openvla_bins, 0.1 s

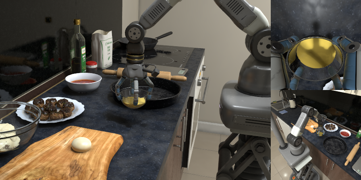R -5 24 1169, -3 94 34, -99 1 -11, 87, tips 0 -51 123, 48 0 123, 0 49 123, -50 0 123. Camera 510, 2 -94 -34

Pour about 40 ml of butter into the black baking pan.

129 121 140 128 128 128 145 128 128 128 128 128 128 128 128 128 128 128 128
